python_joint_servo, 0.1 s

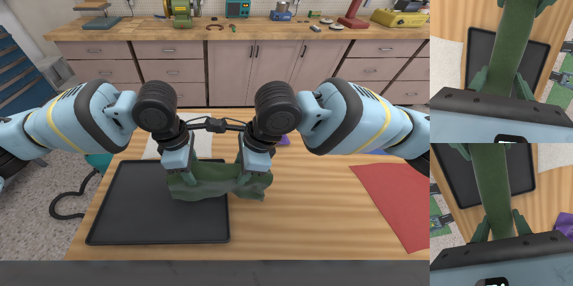R joints 103 32 -79 119 86 -88 -4, 401 -66 981, 1 18 -98, 100 -1 1, 48. L joints 101 31 -78 117 86 -88 -7, 406 58 979, -1 -21 -98, -100 2 1, 55. Torso joints 447. Base. Head 0 49. Camera 168 0 1358, 66 0 -75, 0 -100 0
right.servo_j([1.791, 0.564, -1.385, 2.074, 1.499, -1.536, -0.067])
right.gripper.move(0.048)
left.servo_j([1.770, 0.547, -1.369, 2.035, 1.509, -1.527, -0.123])
left.gripper.move(0.055)
torso.move(0.447)
base.move(0.000, 0.000, 0.000)
head.move(-0.001, 0.849)

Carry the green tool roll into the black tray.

right.servo_j([1.790, 0.564, -1.384, 2.077, 1.503, -1.535, -0.072])
right.gripper.move(0.043)
left.servo_j([1.771, 0.548, -1.367, 2.037, 1.506, -1.526, -0.112])
left.gripper.move(0.050)
base.move(0.001, 0.007, 0.000)
